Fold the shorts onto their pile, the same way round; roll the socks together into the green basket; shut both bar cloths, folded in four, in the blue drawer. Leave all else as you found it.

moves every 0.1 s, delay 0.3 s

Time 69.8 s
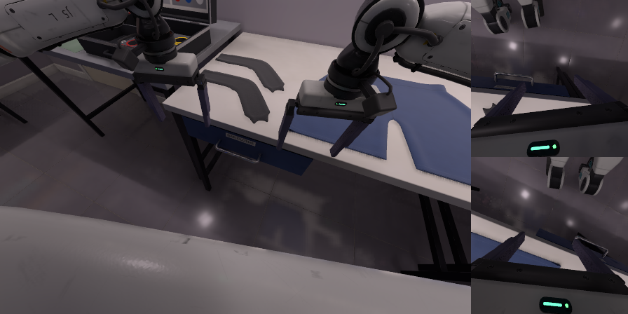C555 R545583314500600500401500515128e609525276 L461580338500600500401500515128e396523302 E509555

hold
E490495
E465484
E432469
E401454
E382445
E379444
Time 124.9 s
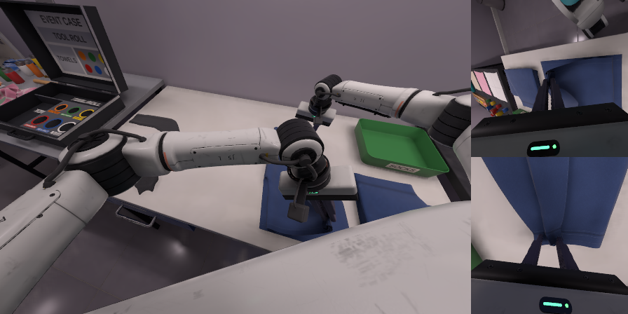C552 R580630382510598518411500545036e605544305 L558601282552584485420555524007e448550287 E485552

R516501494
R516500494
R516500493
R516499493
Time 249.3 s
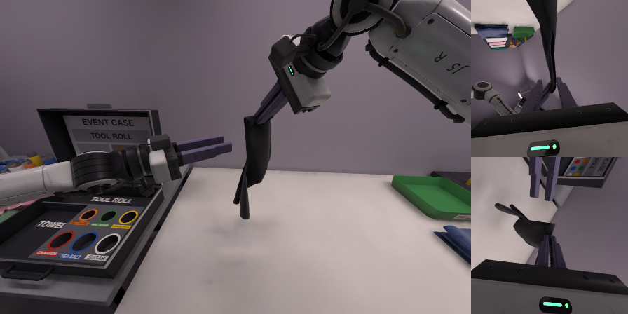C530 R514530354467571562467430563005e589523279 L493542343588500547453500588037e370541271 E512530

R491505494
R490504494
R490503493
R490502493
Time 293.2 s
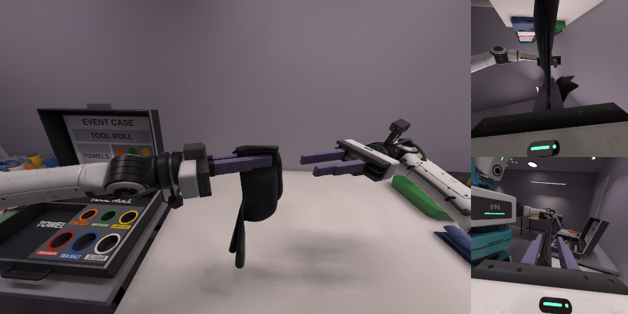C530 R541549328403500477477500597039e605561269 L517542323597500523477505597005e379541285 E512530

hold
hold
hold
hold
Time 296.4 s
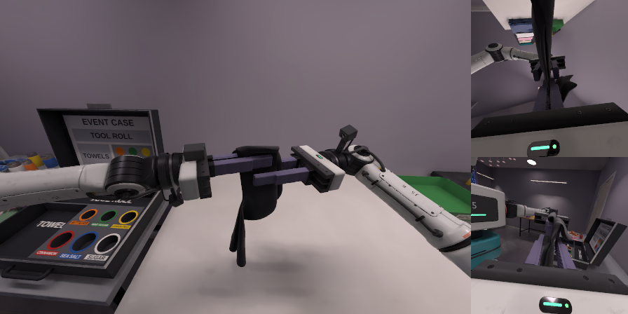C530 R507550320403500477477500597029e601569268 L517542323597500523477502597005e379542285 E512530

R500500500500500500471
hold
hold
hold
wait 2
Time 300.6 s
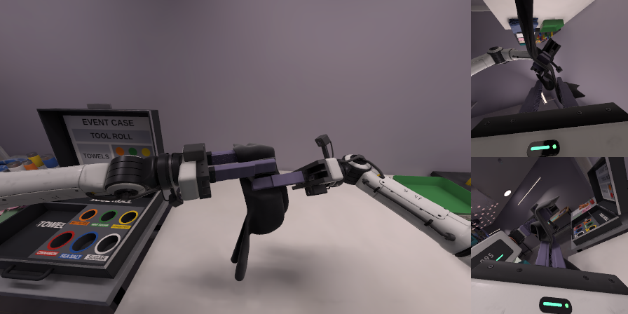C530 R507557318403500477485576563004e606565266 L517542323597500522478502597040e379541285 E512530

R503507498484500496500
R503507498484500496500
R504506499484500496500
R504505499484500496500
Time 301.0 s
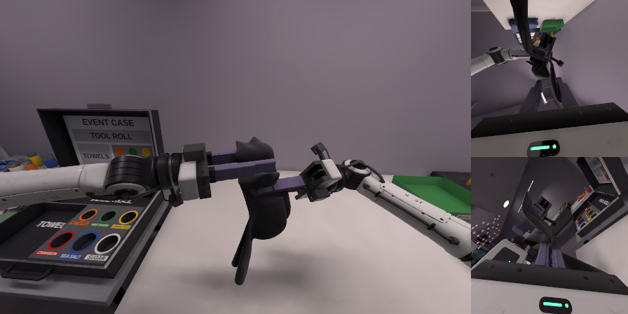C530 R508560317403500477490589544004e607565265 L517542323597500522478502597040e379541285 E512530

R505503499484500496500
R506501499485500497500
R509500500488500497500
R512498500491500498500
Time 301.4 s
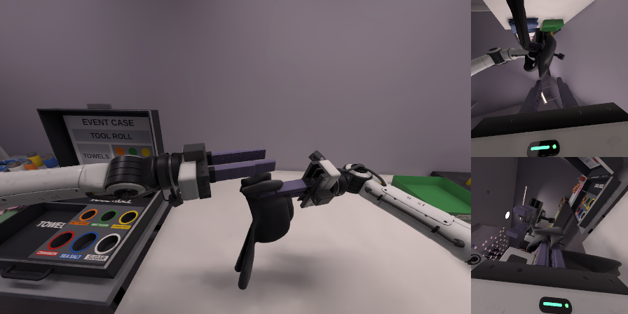C530 R510563316403500477496598521004e609564264 L517542323597500522478502597040e379541285 E512530

R516496501493500498500
R519495501493500498500
R521493502492500498500
R521492502492500499500
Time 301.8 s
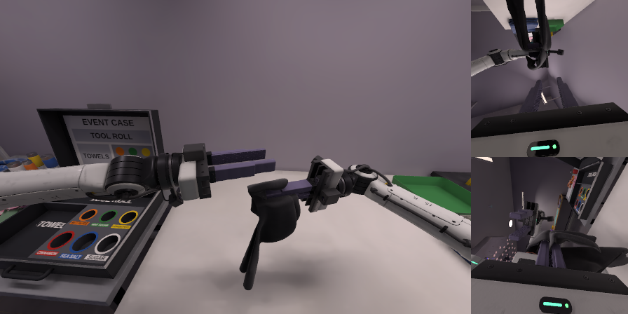C530 R515562316403500477500600501004e611562263 L517542323597500522478502597040e379541285 E512530

R518492502493500499500
R515492501493500498500
R511491501495499499500e503490499
R506490501497499499500
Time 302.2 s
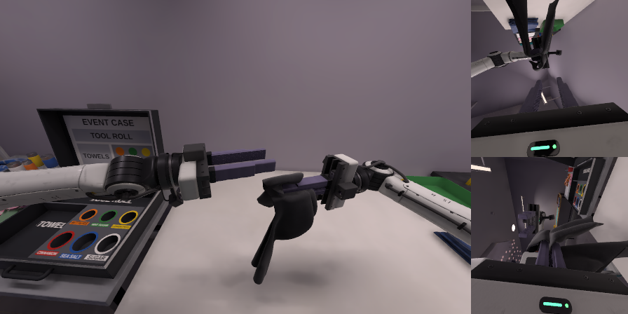C530 R523560317403500478502600491004e613560261 L517542323597500522478502597040e379541285 E512530

R504488501498500499500
R504486501
R503485501
R503484501
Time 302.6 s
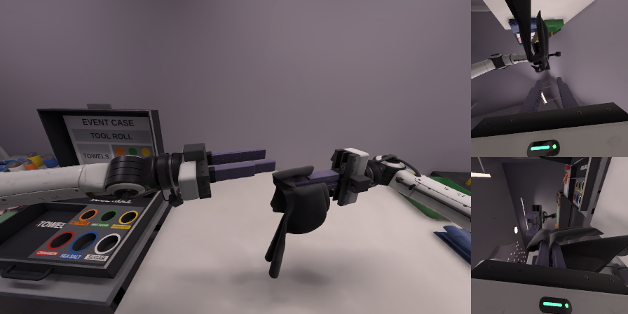C530 R528555318403501477505599484004e615556261 L517542323597500522478502597040e379541285 E512530

R502484501
R502484501
R501484500
R500485500
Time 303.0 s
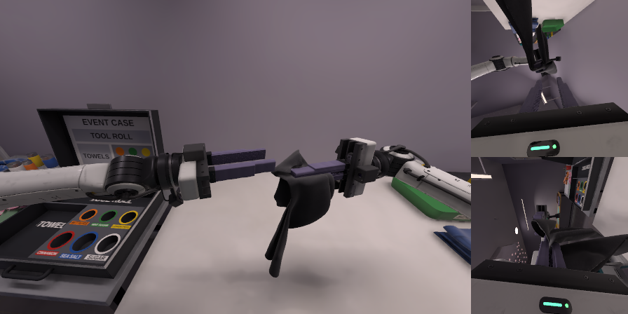C530 R529549318403501477505599483004e615553261 L517542323597500522478502597040e379541285 E512530

R500486500
R500486500
R500487500
R500487500
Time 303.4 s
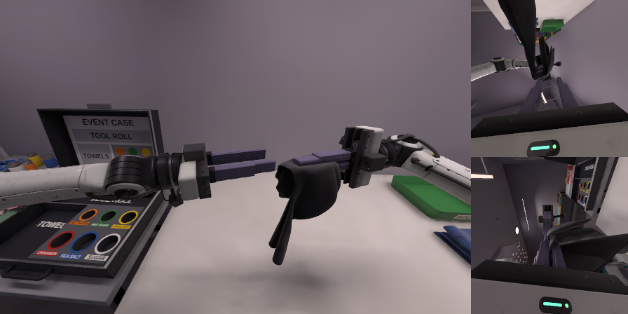C530 R530542318403501477505599483004e615550261 L517542323597500522478502597040e379541285 E512530

R499487500
R499488499
R498488499499500500500
R498488500
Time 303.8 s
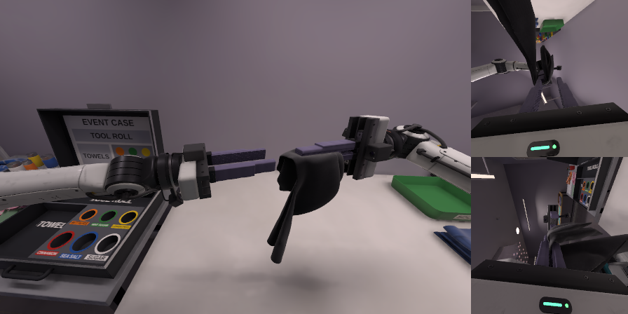C530 R530536318403501477505599483004e615548262 L517542323597500522478502597040e379541285 E512530

R498488500
R498489500
R499493500
hold
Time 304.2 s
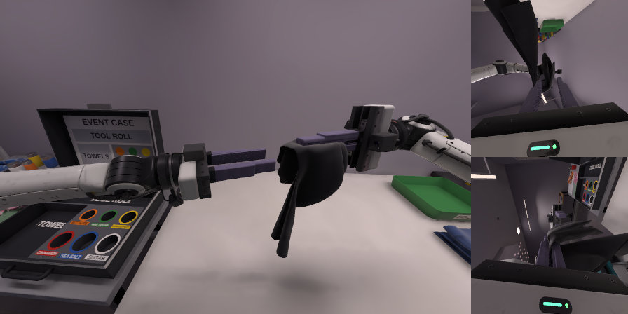C530 R529531318403501477505598483004e615546262 L517542323597500522478502597040e379541285 E512530

hold
hold
hold
hold
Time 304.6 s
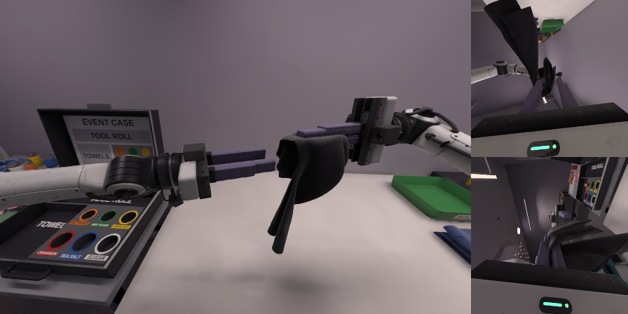C530 R529528318403501477505598483004e614545263 L517542323597500522478502597040e379541285 E512530

hold
hold
hold
hold
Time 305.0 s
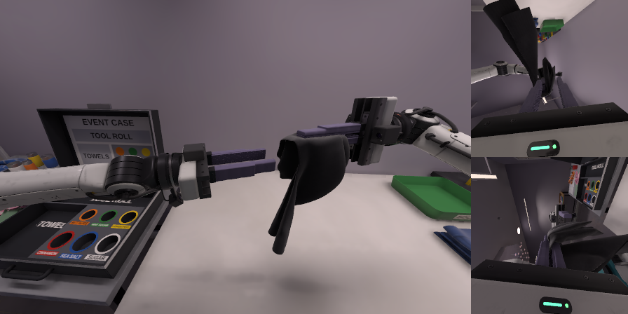C530 R529528318403501477504598483004e614545263 L517542323597500522478502597040e379541285 E512530

hold
hold
hold
hold
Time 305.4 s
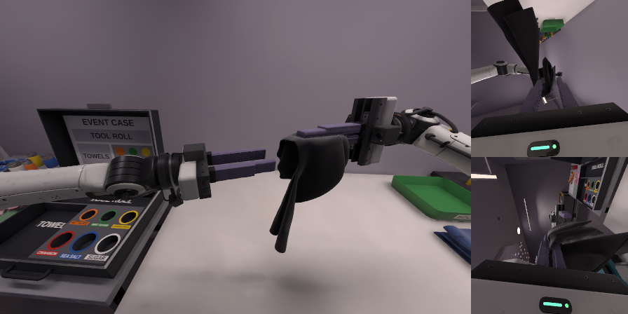C530 R529528318403501477504598483004e614545263 L517542323597500522478502597040e379541285 E512530

hold
hold
R500495498
R500491497
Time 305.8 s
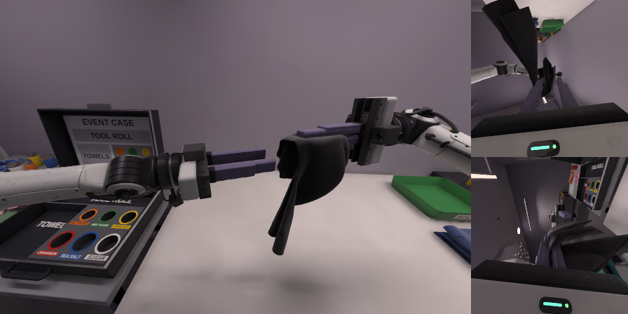C530 R529528318403501477504598483004e615545263 L517542323597500522478502597040e379541285 E512530

R500489496501500500500
R500489496
R501489496
R501490496
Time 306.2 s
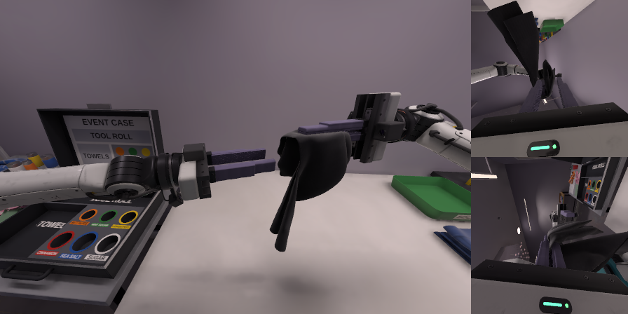C530 R529526317403501477505598483004e615544262 L517542323597500522478502597040e379541285 E512530

R500490496500500501500
R500490496
R500490496
R500490496501500500500
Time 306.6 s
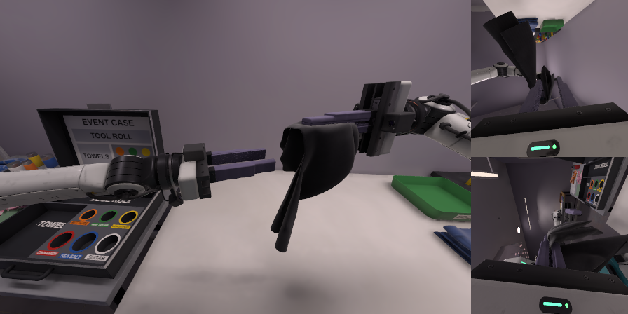C530 R529521315403501477504599484004e615542262 L517542323597500522478502597040e379541285 E512530

R500491496
R500492496e501494499
R499493496e502493497
R499494495501500500500
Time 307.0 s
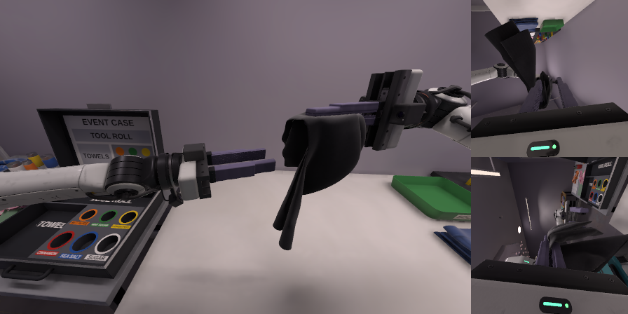C530 R529516313403500478504599485004e616541261 L517542323597500522478502597040e379541285 E512530

R499494495
R499495495
R496496494500500501500
R492496494501500501500
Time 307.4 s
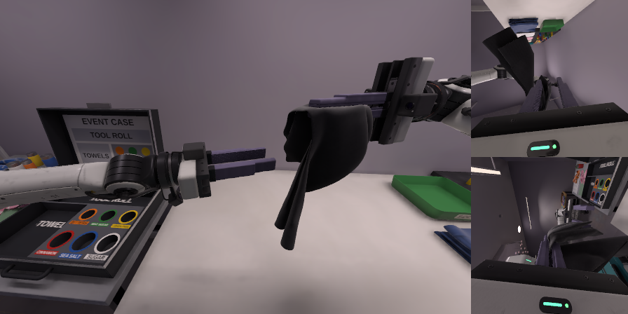C530 R528513311403501477504599487004e617538260 L517541323597500522478502597040e379540285 E512530

R489496494
R487496495
R486497495501500500500
R485498495
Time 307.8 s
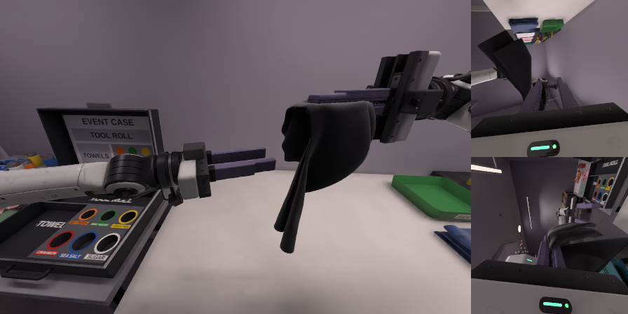C530 R525511309403500477503599488004e618538259 L517541323597500522478502597040e379540285 E512530

R485498496501500500500
R486498498
R486499500
R486500501501500500500
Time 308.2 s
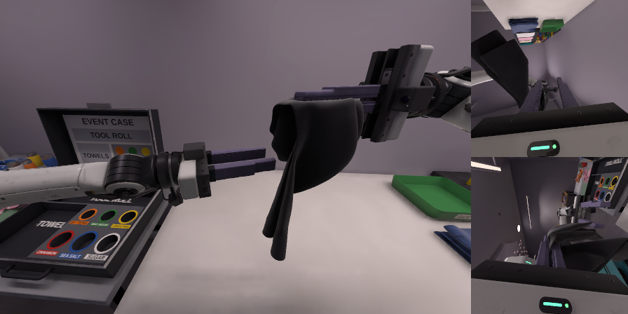C530 R519510307403500477503599489004e617537260 L517541323597500522478502597040e379540285 E512530

R486500503
R487500504
R488502505500500501500
R490502505501500501500
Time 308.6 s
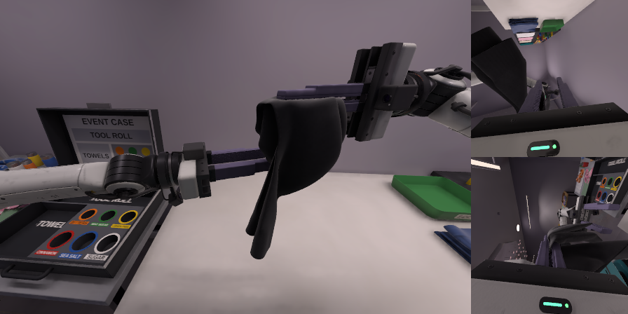C530 R513509307403501477503600491004e614537263 L517541323597500522478502597040e379540285 E512530

R494504506
R497505506
R498508506
R499510506
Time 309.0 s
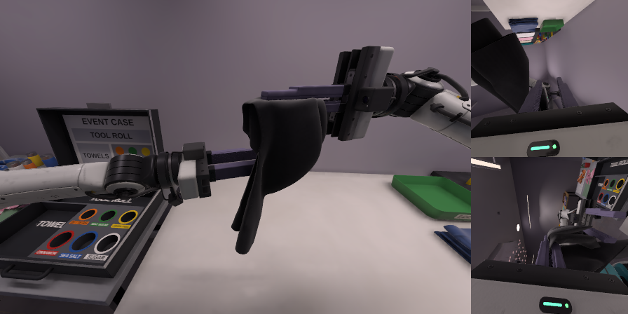C530 R508510309403500477502600492004e612537265 L517541323597500522478502597040e379540285 E512530

R499511504
R500510501
R500509500
R500509500
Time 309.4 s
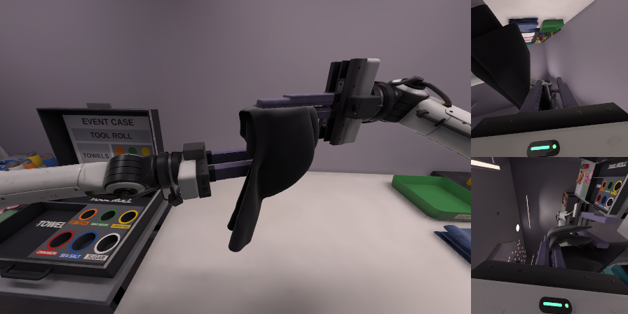C530 R508514311403500477502600492004e611539267 L517541323597500522478502597040e379540285 E512530

R500509500
R500509501
R500509500
R500510500
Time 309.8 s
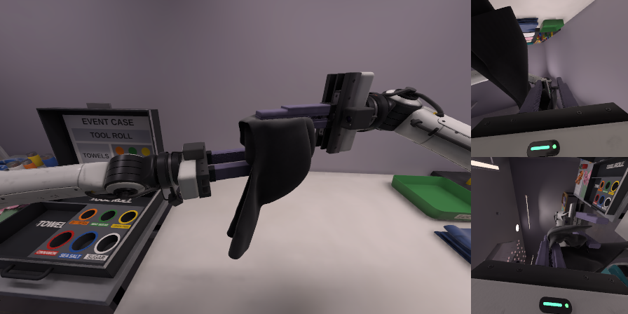C530 R508518311403500477502600492004e611541266 L517541323597500522478502597040e379540285 E512530

R500510500
R500509500
R500505500
hold
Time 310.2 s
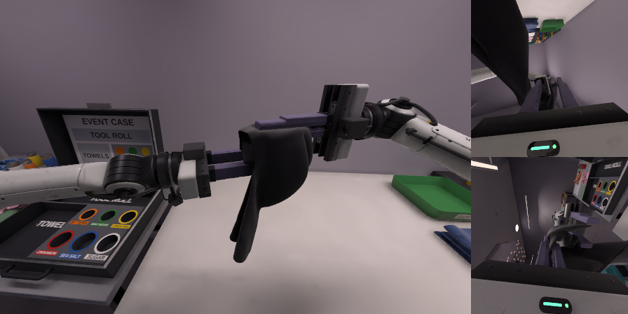C530 R508523312403500477502600492004e612544266 L517541323597500522478502597040e379540285 E512530

hold
hold
R500496500
R500491500
R499489501
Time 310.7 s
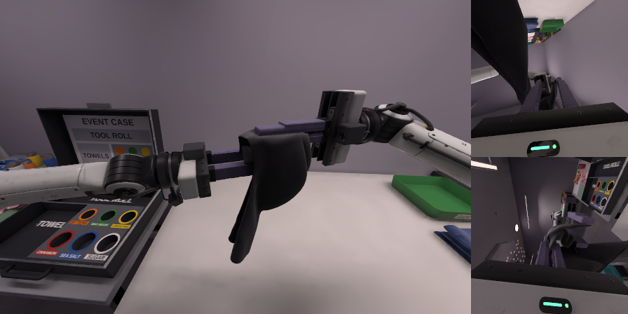C530 R508524312403500477502600492004e612544266 L517541323597500522478502597040e379540285 E512530

R499488501
R500487501
R500487502500501500500
R500487502
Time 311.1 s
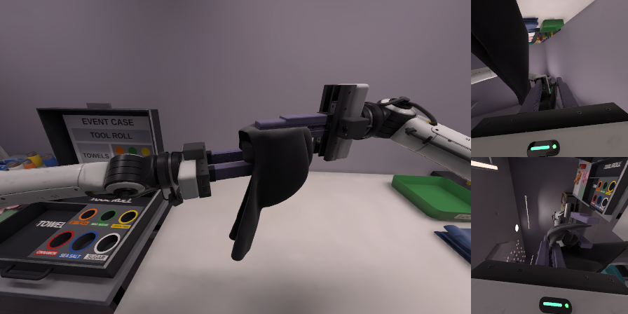C530 R507521312403500477502600492004e611543266 L517541323597500522478502597040e379540285 E512530

R499486502
R499486502501500500500e498489501
R499486502502500500500
R500488502502500500500
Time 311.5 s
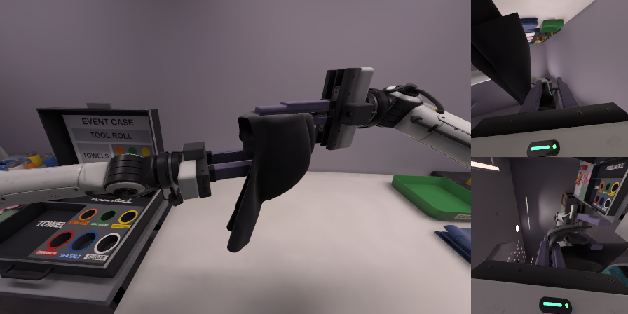C530 R507515312403500478502600492004e610540267 L517541323597500522478502597040e379540285 E512530

R500489502502500501500
R500489502
R499490502501500500500
R499494501501500500500
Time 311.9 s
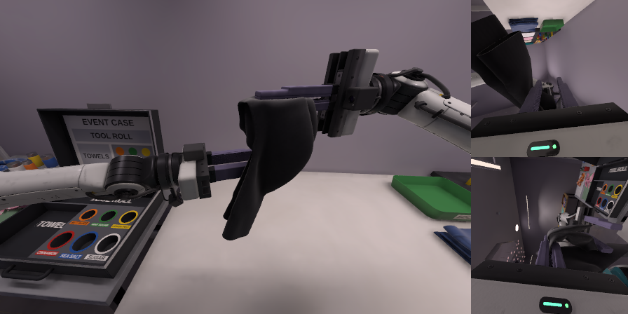C530 R507510313403501477502600494004e609536268 L517542323597500522478502597040e379541285 E512530

hold
hold
hold
L500500500500500500516
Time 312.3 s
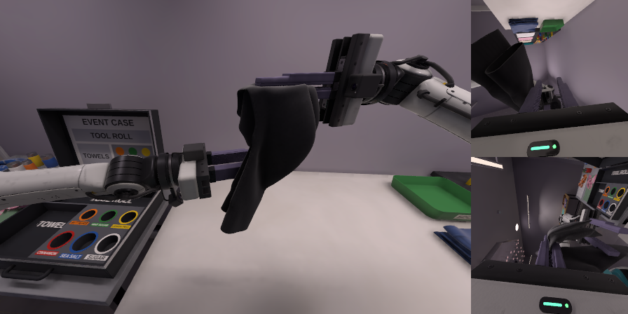C530 R507506314403501477501600497004e608534269 L517542323597500522478502597040e379541285 E512530

hold
hold
hold
hold
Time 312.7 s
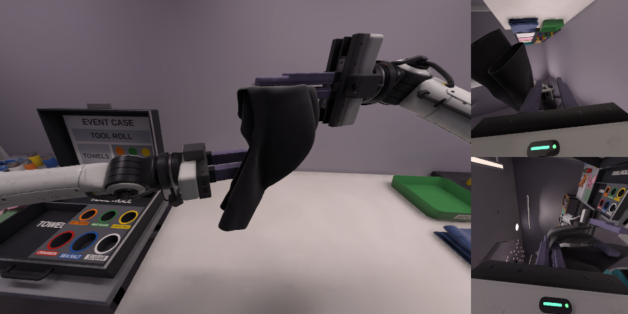C530 R507506314403500477501600496004e608535269 L517542323597500522478502597040e379541285 E512530

hold
hold
hold
hold
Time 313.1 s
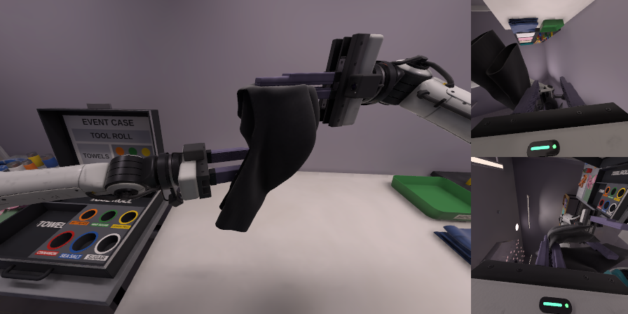C530 R507506314403500477501600496004e608535269 L517542323597500522478502597056e379541285 E512530

hold
hold
hold
hold
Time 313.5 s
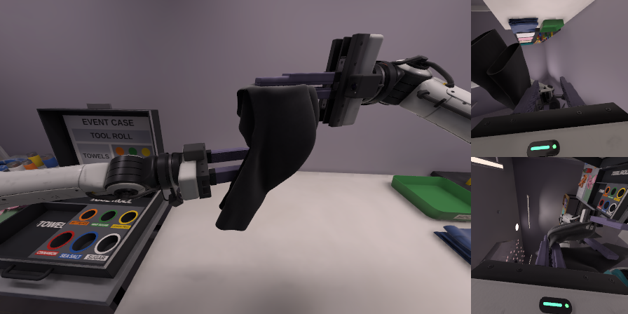C530 R507506314403500478501600496004e608535269 L517542323597500522478502597056e379541285 E512530

hold
hold
R500504501
R500508501
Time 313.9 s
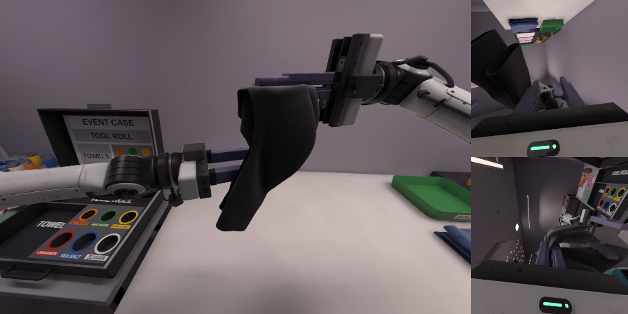C530 R507506314403501478501600496004e608535269 L517542323597500522478502597056e379541285 E512530

R500510501
R500510501
R500511501
R501511501
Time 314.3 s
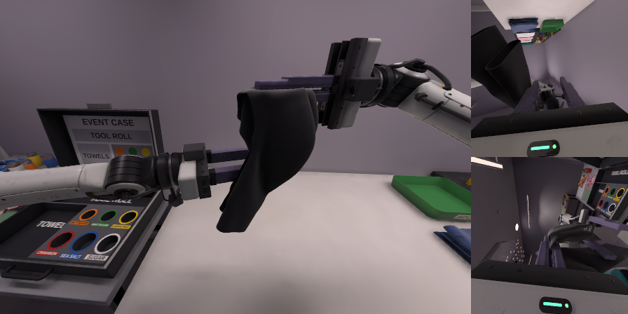C530 R507508314403500477501600496004e608535269 L517542323597500522478502597056e379541285 E512530

R501512500
R500513500
R500512500
R500512500499500500500
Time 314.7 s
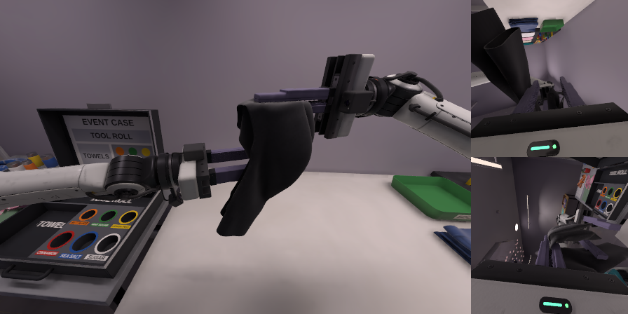C530 R507512315403500478501600496004e608538269 L517542323597500522478502597056e379541285 E512530

R500512500
R500511499498500499500
R500511498498500499500
R500510498498500500500
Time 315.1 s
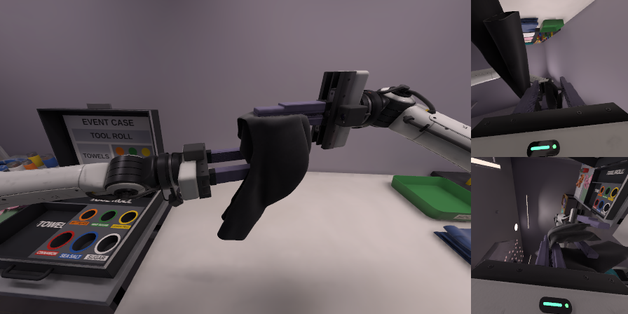C530 R507518315403500478501600496004e609541268 L517542323597500522478502597056e379541285 E512530

R501509499498500500500
R501508499
R500505499
hold
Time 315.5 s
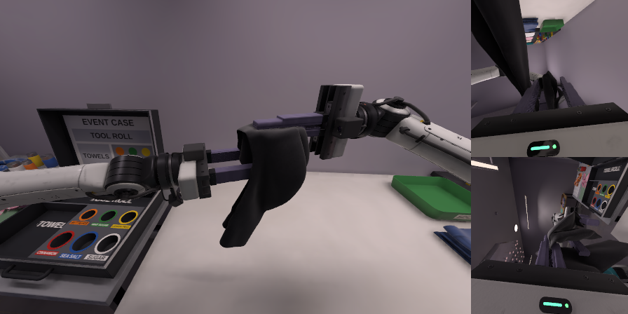C530 R507523314403500478502600493004e610544267 L517542323597500522478502597056e379541285 E512530

hold
hold
R500500500499500500500
hold
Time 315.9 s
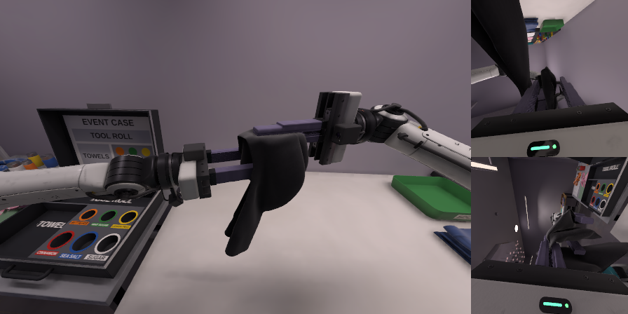C530 R507525314403500478502600492004e611545267 L517542323597500522478502597056e379541285 E512530

hold
hold
hold
hold
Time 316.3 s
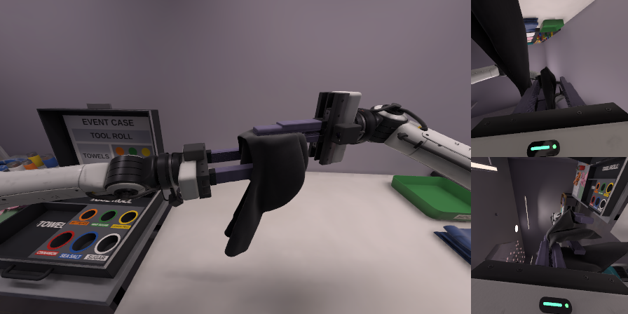C530 R507525314403500478502600492004e611545267 L517542323597500522478502597056e379541285 E512530

L500500500500500500518
R501498498
R501495497
R501493495
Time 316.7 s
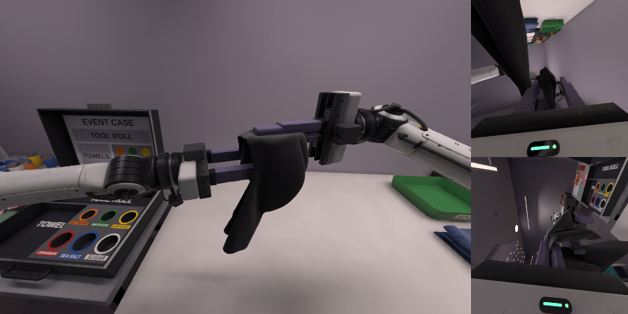C530 R507525314403500478502600492004e611545267 L517542323597500522478502597056e379541285 E512530

R501492494
R501492494
R501493495499500499500
R501493495
